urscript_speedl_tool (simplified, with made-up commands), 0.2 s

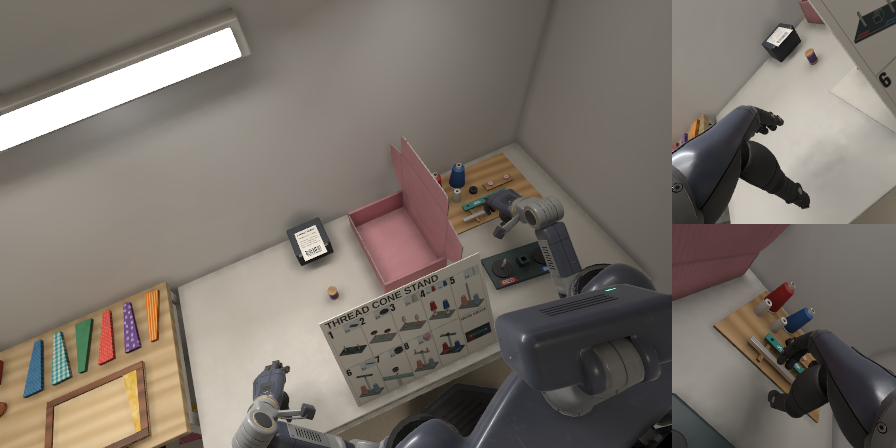R 305 1056 682, 8 98 16, -48 -10 87, 38, tips 15 20 124, 23 73 125, 6 74 125, -10 40 66, -21 39 60. L -308 1026 202, 0 100 0, 16 0 -99, 96, tips 15 12 123, 21 -106 124, 4 -106 125, -13 -107 122, -28 -104 102. Base. Camera 1151, -15 82 55, 98 18 0

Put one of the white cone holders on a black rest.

right: speedl(in_tool([0.039, 0.104, -0.002, -0.13, -0.03, -0.69]), a=5)
right: rq_move(152)
right: set_thumb([0.000, 0.000, 0.000])
right: set_index([0.000, 0.000, 0.000])
right: set_middle([0.000, 0.000, 0.000])
right: set_ring([0.000, 0.000, 0.000])
right: set_little([0.000, 0.000, 0.000])
left: speedl(in_tool([0.000, 0.000, 0.000, 0.00, 0.00, 0.00]), a=5)
left: rq_move(0)
left: set_thumb([0.000, 0.000, 0.000])
left: set_index([0.000, 0.000, 0.000])
left: set_middle([0.000, 0.000, 0.000])
left: set_ring([0.000, 0.000, 0.000])
left: set_little([0.000, 0.000, 0.000])
set_base([0.000, 0.000, 0.00])
